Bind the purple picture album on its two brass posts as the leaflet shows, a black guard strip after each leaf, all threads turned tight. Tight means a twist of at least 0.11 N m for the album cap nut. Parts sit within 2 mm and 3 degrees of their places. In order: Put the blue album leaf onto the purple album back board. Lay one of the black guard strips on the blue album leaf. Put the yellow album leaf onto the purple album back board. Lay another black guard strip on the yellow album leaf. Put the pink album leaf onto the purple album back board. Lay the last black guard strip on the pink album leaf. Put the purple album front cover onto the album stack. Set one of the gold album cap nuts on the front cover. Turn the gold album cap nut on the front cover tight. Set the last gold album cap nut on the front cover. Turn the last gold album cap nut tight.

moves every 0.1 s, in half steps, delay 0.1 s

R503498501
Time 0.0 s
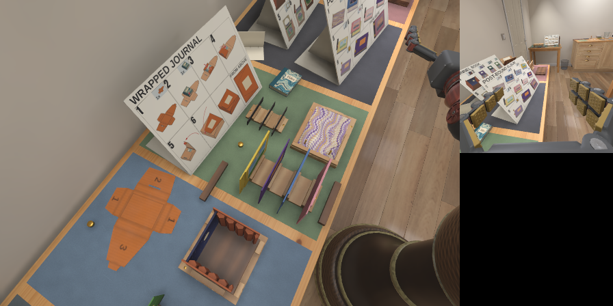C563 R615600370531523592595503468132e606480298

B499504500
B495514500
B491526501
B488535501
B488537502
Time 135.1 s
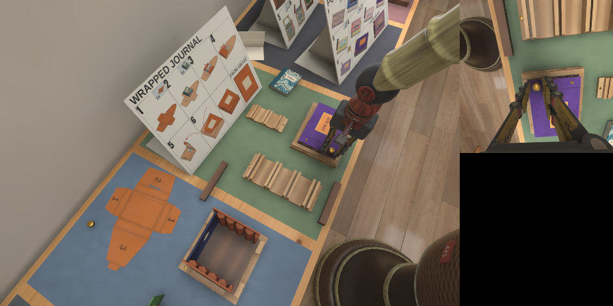C563 R572672341500600500411500545026e603508306

R502496499498372501500
R502496499498372501500
R502496499500370500500
R502496499500370500500
R502496499500372500500
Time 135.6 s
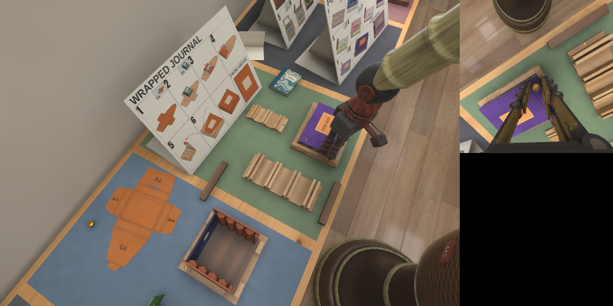C563 R572672341500600500421500439026e603508306

R502498499500372500500
R502498499500372500500
R502496499500372500500
R502496499500372500500
R501496497501372502500
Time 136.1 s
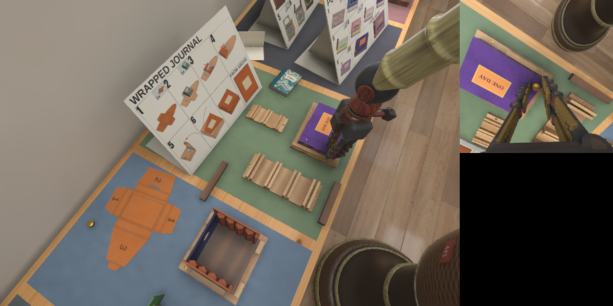C563 R573672341501600500520500402026e603508306

R501498497500372500500
R502498499500370500500
R502498499500370500500
R502496499498372501500
R502496499500372500500
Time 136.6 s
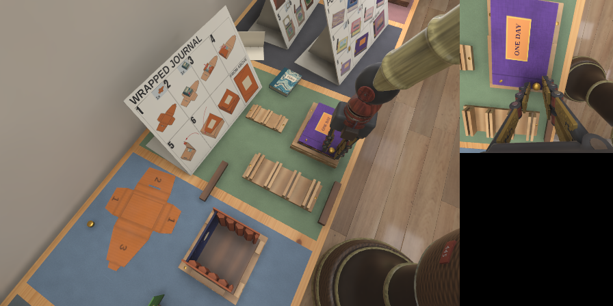C563 R572672341500600500597500476026e603508306

R502496499500380500486
R501496497500416500500
R502496499500460500500
R502498499500488500500
hold
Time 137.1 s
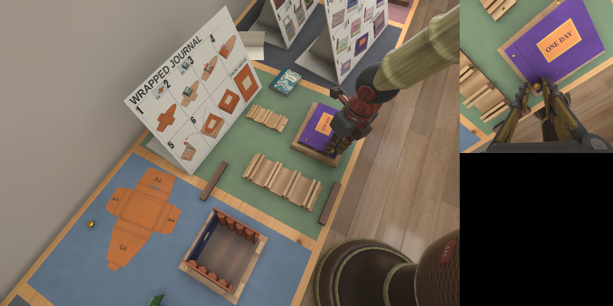C563 R572671341500600500589500546024e603508305

hold
hold
hold
hold
R502496499501550502500
R502496499501600502500
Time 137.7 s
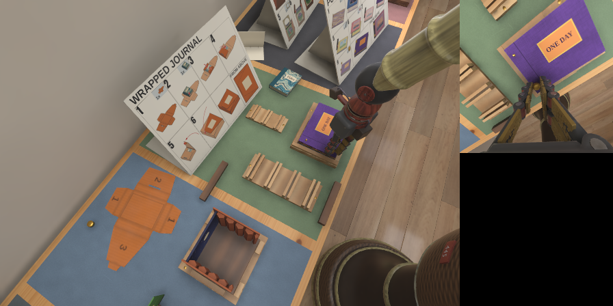C563 R572672341500600500589500546016e603508306

R502496499500626500500
R502496499500626500500
R502496499500628500500
R502496499500628500500
R502496499500628500500
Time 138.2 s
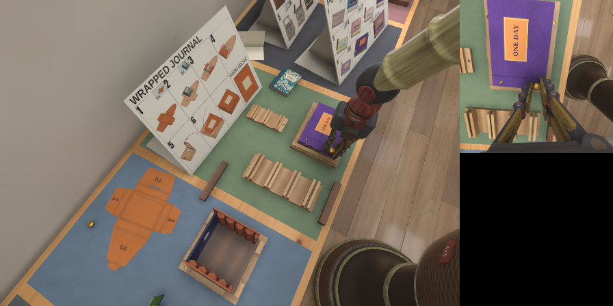C563 R572672341500600500587500451016e603508305

R502496499500630500500
R502496499500630500500
R501496497500628500500
R501496497500628500500
R501496497500628500500
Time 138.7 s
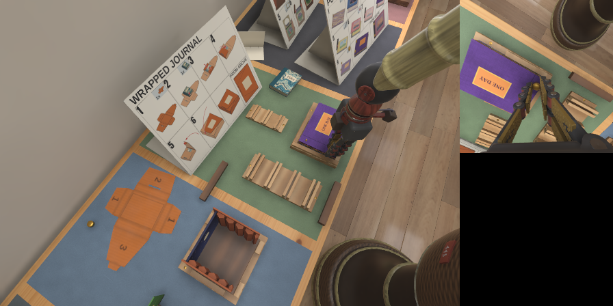C563 R572672341500600500494500400016e603508305

R502496499500628500500
R502496499500628500500
R502496499500630500500
R502496499500630500500
R502498499500628500500
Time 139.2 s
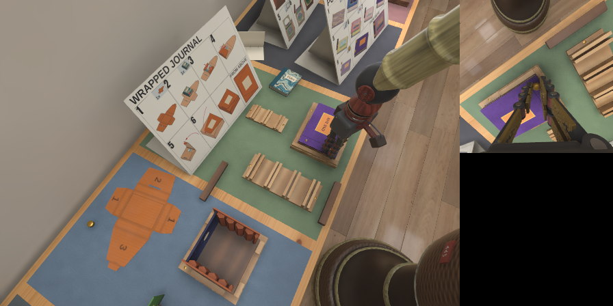C563 R572672341500600500408500462016e603509305

R502498499500628500500
R502498499502628499500
R500498500502628499500
R500498500500628500500
R500498500500628500500
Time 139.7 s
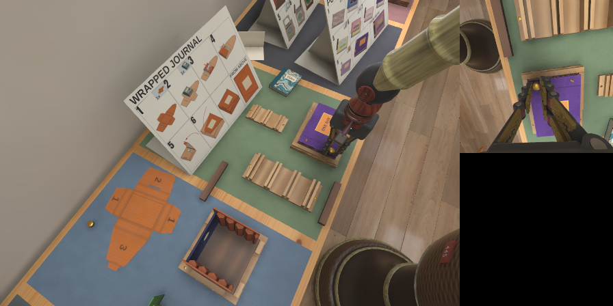C563 R573672341500600500425500566016e603509305

R502498499500628500500
R502498499500628500500
R502498499500630500500
R502498499502622499510
R502498499502584499500
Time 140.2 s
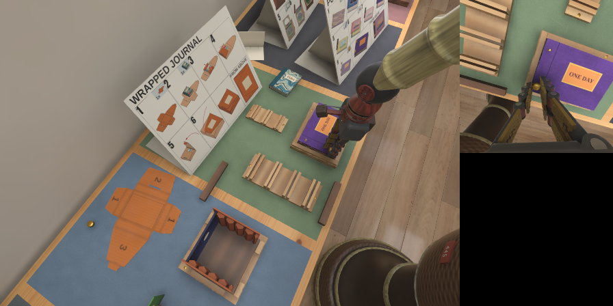C563 R572672341500600500527501596016e604509305

R502498499500540500500
R502498499500512500500
hold
R502496499
hold
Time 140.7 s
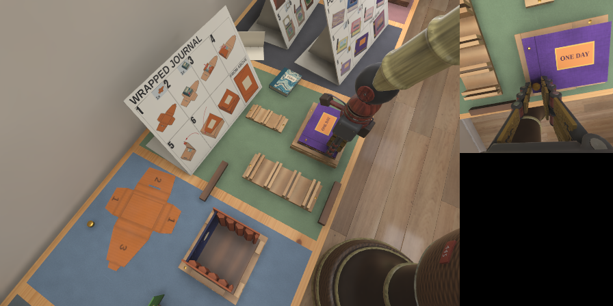C563 R572672341500600500561500579025e603509305

hold
hold
hold
R502498499500450500500
R502498499500400500500
R502496499500374500500
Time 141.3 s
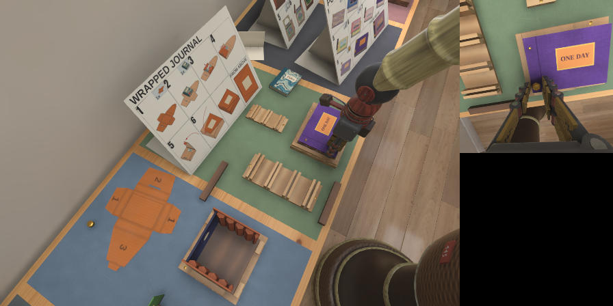C563 R572672341500600500553500585026e603509305

R502496499498372501500
R502496499498372501500
R502498499500372500500
R502496499500372500500
R501496497500372500500
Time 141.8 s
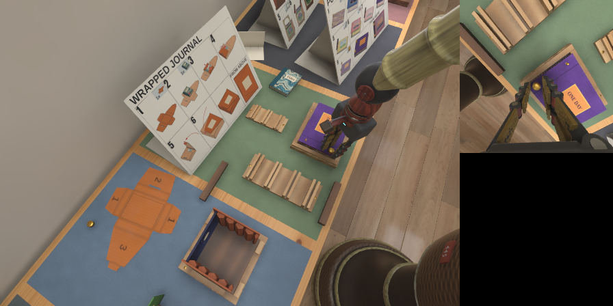C563 R572672341500600500448500585026e604509305

R502496499498372501500
R502498499498370501500
R502498499500370500500
R502496499501372502500
R502496499500372500500
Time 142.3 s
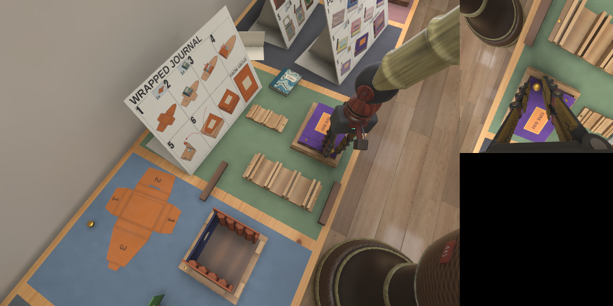C563 R572672341500600500401500489026e603509305

R502496499500372500500
R502498499500372500500
R502498499500372500500
R502496499500370500500
R502496499500370500500
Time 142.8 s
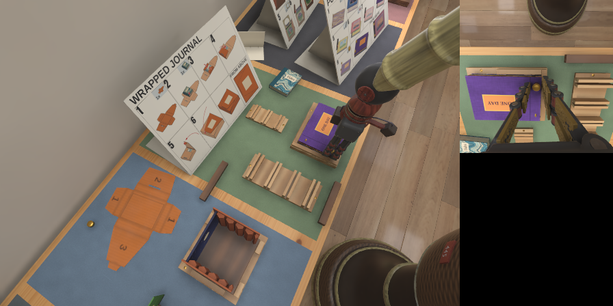C563 R572672341500600500466500406026e604509305

R502496499500372500500
R502498499500372500500
R502498499500372500500
R502498499500372500500
R502496499500372500500
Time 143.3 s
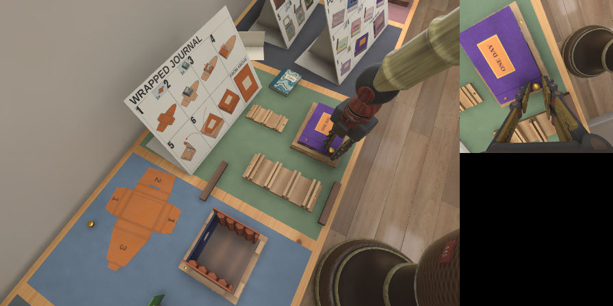C563 R572672341500600500570500428026e604509305

R501496497500370500500
R501496497498370501500
R502498499498380501486
R503498501500418500500
R502496499500460500500
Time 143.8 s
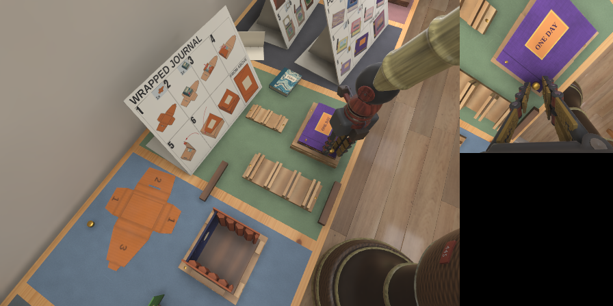C563 R572672341500600500595500530026e604509305

R501496497500488500500
hold
hold
hold
hold
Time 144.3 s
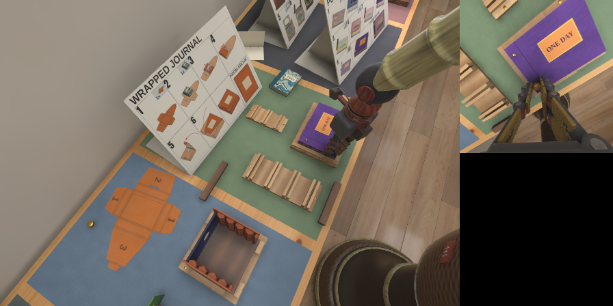C563 R572672341500600500588500547016e604509305

hold
R502498499500548500500
R502498499500598500500
R502498499500626500500
R502498499502628499500
R502498499502630499500
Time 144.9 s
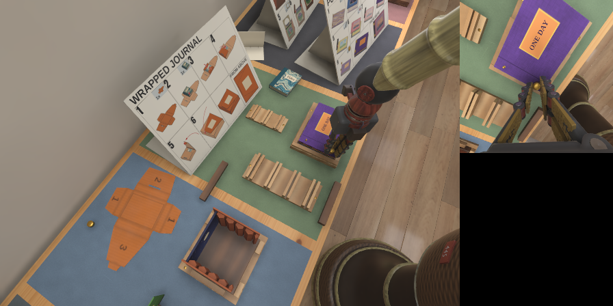C563 R572672341500600500600500495016e604509305

R502498499500630500500
R503498498500628500500
R503498498500628500500
R503498498500628500500
R501498497500630500500
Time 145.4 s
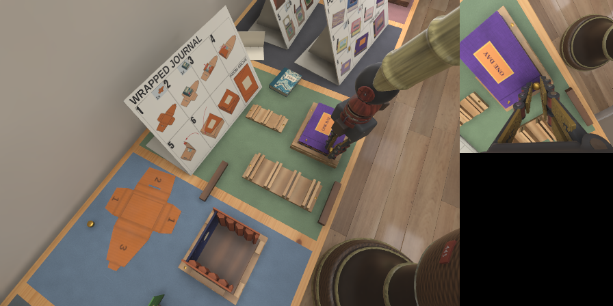C563 R572672341500600500539500408016e604509305

R501498497500630500500
R501498497500630500500
R502498499500628500500
R502498499500628500500
R501498497500628500500
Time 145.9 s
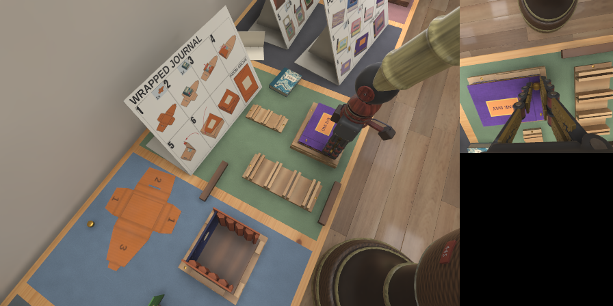C563 R572672341500600500434500425016e604509305

R501498497500630500500
R501498497500630500500
R501498497500628500500
R501498497500628500500
R500498500500628500500
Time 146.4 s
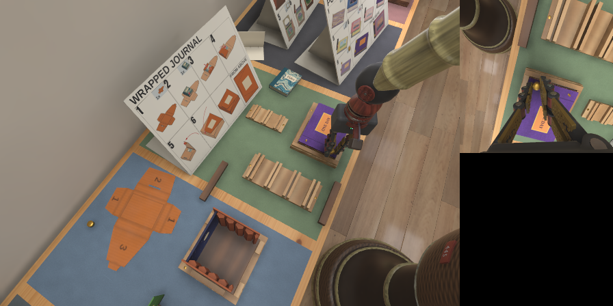C563 R573672341500600500404500527016e604509305

R500498500500630500500
R500498500502630499500
R500498500502628499500
R500498500502628499500
R500498500501630502500
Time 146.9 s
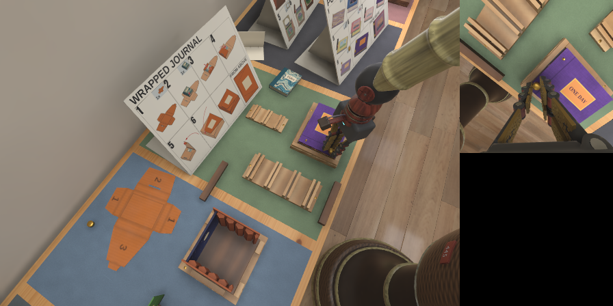C563 R573672341500600500483500598016e604509305

R500498500501622502510
R502498499500584500500
R502498499500540500500
R503498501500512500500
hold
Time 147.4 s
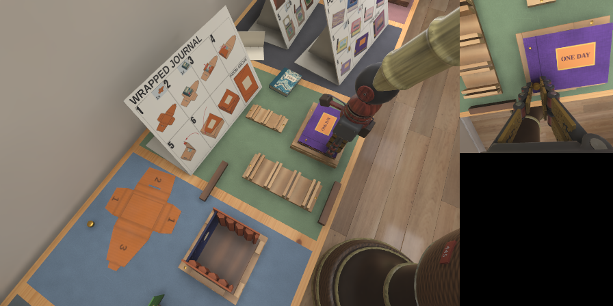C563 R572672341500600500561500579016e604509305

hold
hold
hold
hold
hold
R501496497500452500500
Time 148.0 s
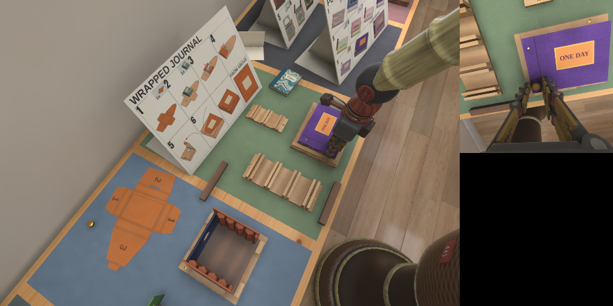C563 R572672341500600500562500578026e604510305

R501496497500402500500
R502496499500376500500
R502498499500374500500
R502498499501374502500
R502498499500374500500
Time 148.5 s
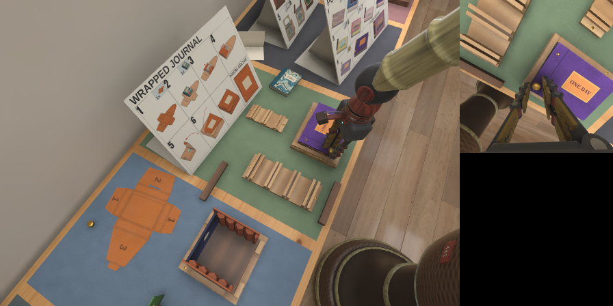C563 R572672341500600500481500598026e604510305

R502496499500374500500
R502496499498374501500
R502496499498374501500
R502496499500374500500
R502496499500374500500
